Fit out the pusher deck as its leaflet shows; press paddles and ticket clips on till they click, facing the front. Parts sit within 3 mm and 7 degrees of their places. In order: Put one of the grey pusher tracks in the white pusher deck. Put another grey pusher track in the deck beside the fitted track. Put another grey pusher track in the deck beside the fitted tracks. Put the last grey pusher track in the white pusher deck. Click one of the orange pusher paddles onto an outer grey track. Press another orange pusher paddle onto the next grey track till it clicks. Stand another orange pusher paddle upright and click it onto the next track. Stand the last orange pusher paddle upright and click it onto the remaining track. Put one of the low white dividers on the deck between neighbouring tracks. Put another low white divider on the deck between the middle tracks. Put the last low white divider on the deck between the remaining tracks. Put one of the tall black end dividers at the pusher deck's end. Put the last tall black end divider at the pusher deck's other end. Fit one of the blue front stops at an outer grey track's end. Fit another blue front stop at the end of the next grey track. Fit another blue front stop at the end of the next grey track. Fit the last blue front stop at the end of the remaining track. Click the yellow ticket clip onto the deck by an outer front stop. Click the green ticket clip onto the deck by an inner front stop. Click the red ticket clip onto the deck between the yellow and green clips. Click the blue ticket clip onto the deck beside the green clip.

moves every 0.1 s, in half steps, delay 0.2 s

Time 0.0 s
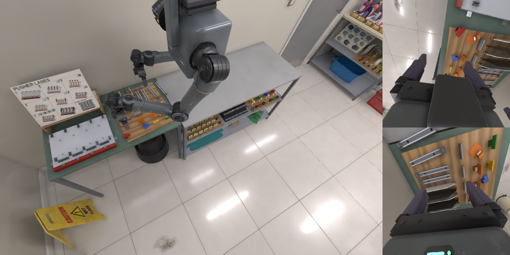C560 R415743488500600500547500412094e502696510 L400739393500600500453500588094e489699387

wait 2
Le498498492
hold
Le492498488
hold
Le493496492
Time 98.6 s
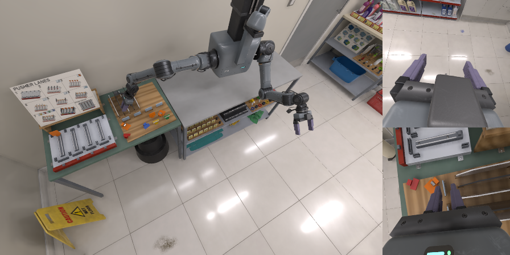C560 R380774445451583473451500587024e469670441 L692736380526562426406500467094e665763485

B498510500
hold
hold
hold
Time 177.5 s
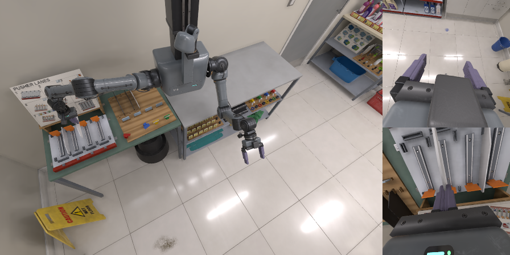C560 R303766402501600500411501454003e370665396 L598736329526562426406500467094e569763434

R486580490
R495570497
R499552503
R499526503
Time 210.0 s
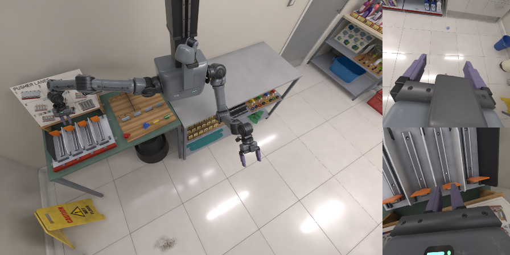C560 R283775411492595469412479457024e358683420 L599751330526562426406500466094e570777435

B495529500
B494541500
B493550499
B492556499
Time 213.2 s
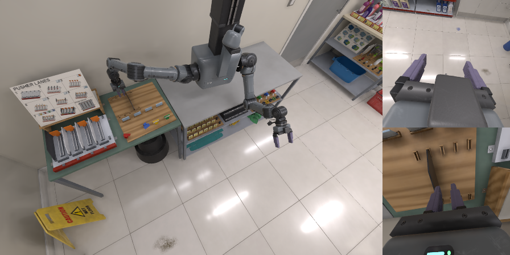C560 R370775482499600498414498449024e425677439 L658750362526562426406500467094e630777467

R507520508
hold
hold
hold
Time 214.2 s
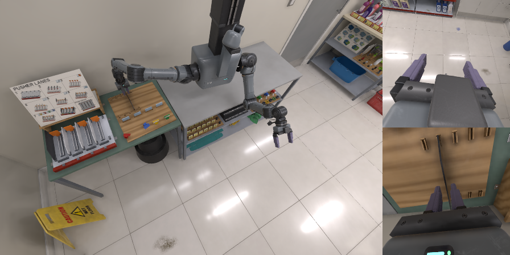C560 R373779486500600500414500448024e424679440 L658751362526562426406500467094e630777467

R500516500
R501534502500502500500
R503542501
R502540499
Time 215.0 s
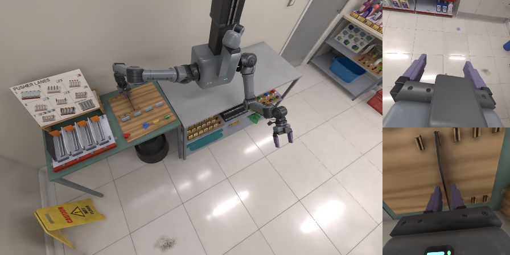C560 R373790486500600500414500449024e421684441 L658751362526562426406500467094e630777467

hold
R500500500500500500476
hold
hold
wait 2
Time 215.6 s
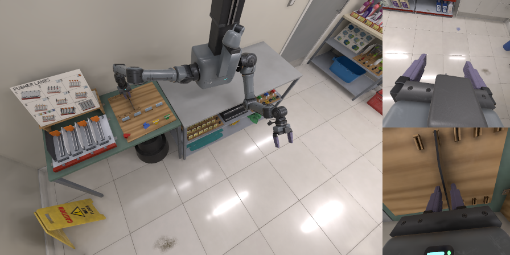C560 R374790487500600500414500449017e421685441 L658751362526562426406500467094e630777467

hold
hold
hold
R500476500
R499454496
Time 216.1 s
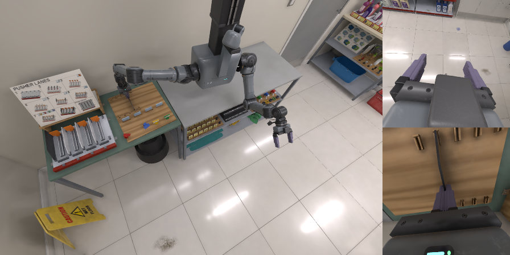C560 R374790487500600500414500449003e421685441 L658751362526562426406500467094e630777467

R495440483
R491436463
R485448438
R478466417500502500500
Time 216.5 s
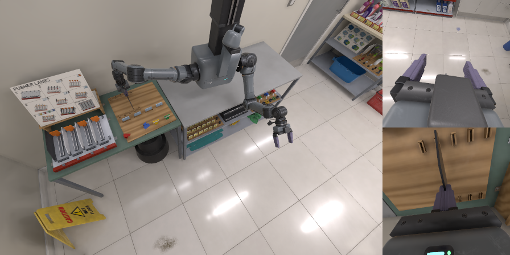C560 R373778482500600500414500449003e425678438 L658751362526562426406500467094e630777467

R477482407
R477492405500502500500
R475500405
R475502405500502500500
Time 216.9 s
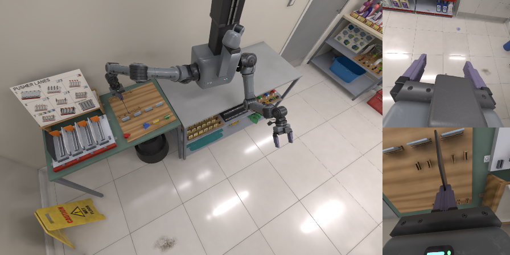C560 R368773462500600500413500450003e431672434 L658751362526562426406500467094e630777467

R473504406
R470504405498502501500
R465506408
R458506412501502502500
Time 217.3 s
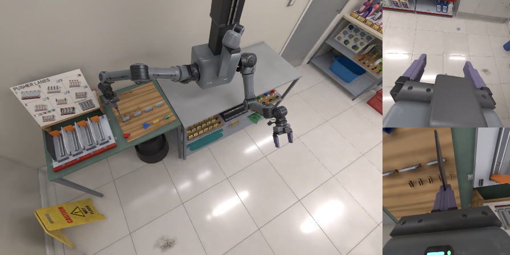C560 R362774441500600500412500452003e431673433 L658750362526562426406500467094e630777467

R446506420
R434506430498502501500
R429508453
R430512471
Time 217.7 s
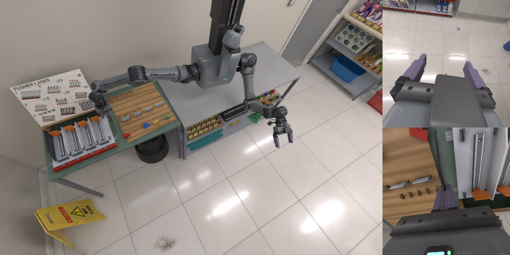C560 R350775423500600501412500453003e424681438 L658750362526562426406500467094e630777467

R453524485
R479534494
R493524498
hold
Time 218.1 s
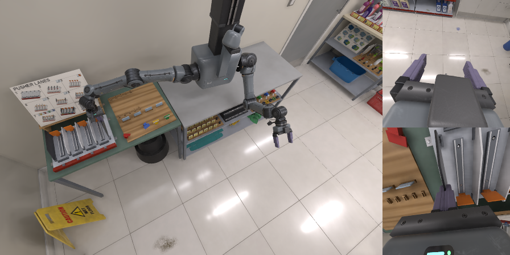C560 R339780419500600500411500454003e416696445 L658751362526562426406500467094e630777467

hold
hold
R499510503502502499500
R499520504
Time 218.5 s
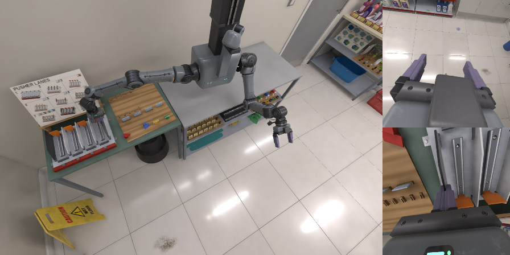C560 R339781419500600500412500453003e416697445 L658751362526562426406500467094e630777467

R501524502
R500520500
R500518500
R500514500
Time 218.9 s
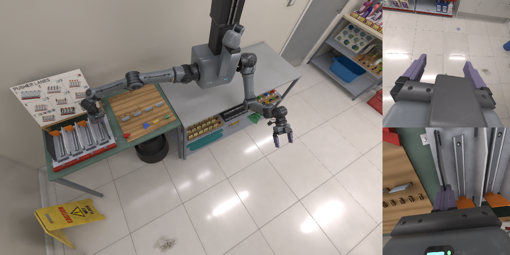C560 R339786419500600501411500454003e416700445 L658751362526562426406500467094e630777467

R500508500
hold
hold
R500502500501502502521
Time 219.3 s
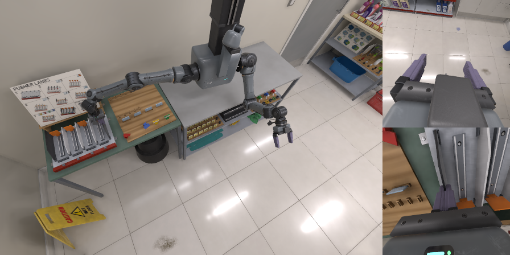C560 R339787419500600500411500454003e415701446 L658751362526562426406500467094e630777467

hold
hold
hold
hold
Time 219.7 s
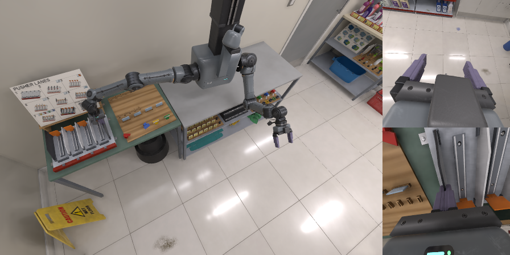C560 R339787419500600500411500454003e416701445 L658751362526562426406500467094e630778467

hold
R498500501500500500500
hold
hold
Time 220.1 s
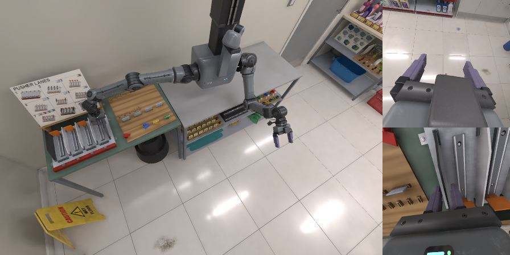C560 R339788419500600500411500454024e416701445 L658750362526562426406500467094e630777467

hold
R500476500
R502452499
R510438499497506499500
R523438501493512498500
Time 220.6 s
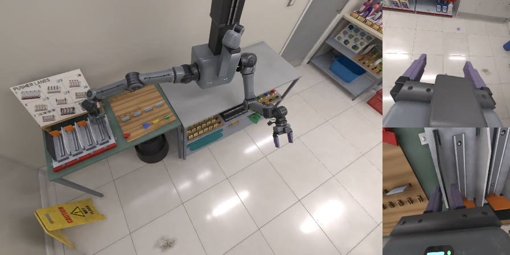C560 R339784419499600500411500454024e416697445 L659750362526562426406500467094e630777467

R530456501489520497500
R530480501486528496500
R532494501486532494500
R532498501485532492500
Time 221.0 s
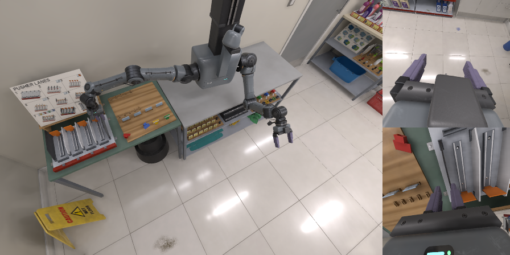C560 R344773419501600494406498465024e420683445 L658751362526562426406500467094e630778467

R530502501485532492500
R530506501487532493500
R530508501489532493500e511476503
R530508501489534493500e511478501
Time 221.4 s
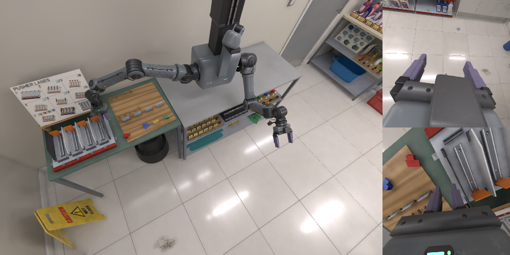C560 R351773419502598482401501490024e423675447 L658751362526562426406500467094e630777467

R530510503491534492500e512476505
R531510505494534494500
R530510508496534495500
R528510508496534495500
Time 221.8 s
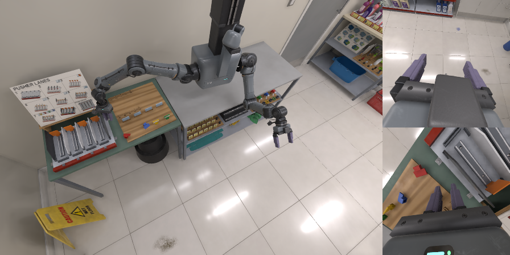C560 R358775420502597474402506516024e425670447 L658751362526562426406500467094e630778467

R528512510499534496500
R527512513501536497500
R526512515504536499500
R525512519504534499500
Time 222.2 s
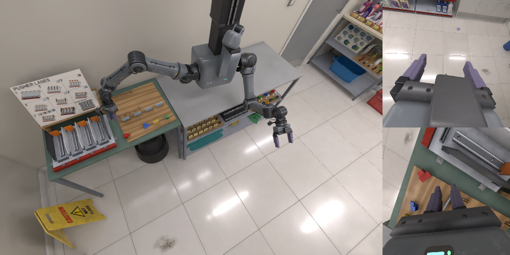C560 R364778422497596472410510542024e429664447 L658751362526562426406500467094e630777467

R520512523504534501500
R517512528505536503500
R515512529508534504500
R511512530508534506500
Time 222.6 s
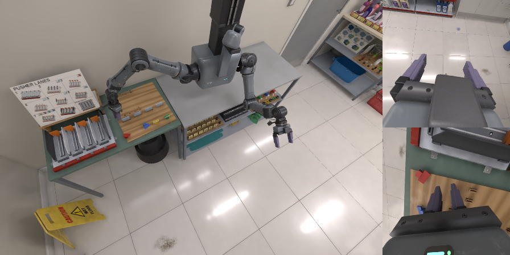C560 R369780427490597477425508565024e433660446 L658751362526562426406500467094e630777467

R510512532506532506500
R510516532506528506500
R508528525504518505500
R507536515501508502500
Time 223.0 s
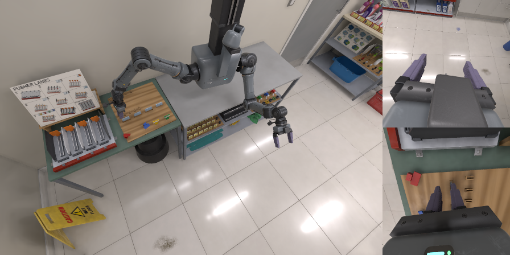C560 R372783434481597485444502583024e435658445 L658750362526562426406500467094e630777467

R504524507
hold
hold
R499516498
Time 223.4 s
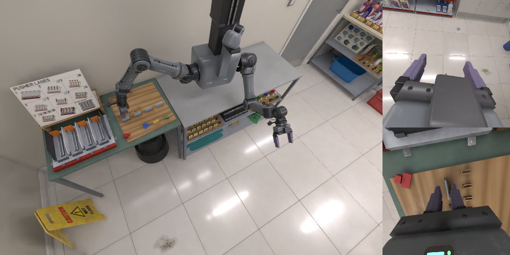C560 R373789437479597487449500586024e433660444 L658751362526562426406500467094e630777467

R500534500
R502540499e484530488
R502538499e486528488
R500530500e486522496
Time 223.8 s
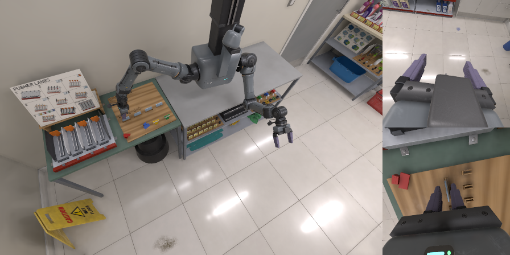C560 R373794437479597487449500586024e431664443 L658751362526562426406500467094e630778467

R500522500e490514501
hold
hold
R498500501502500499476
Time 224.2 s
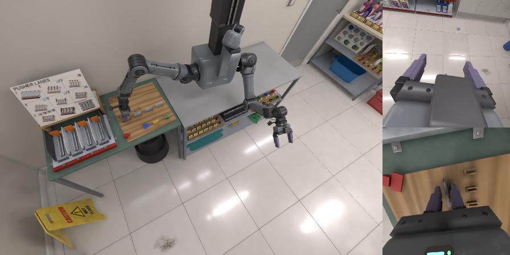C560 R373800436479597487449500586024e428668443 L658751362526562426406500467094e630778467

hold
hold
hold
hold
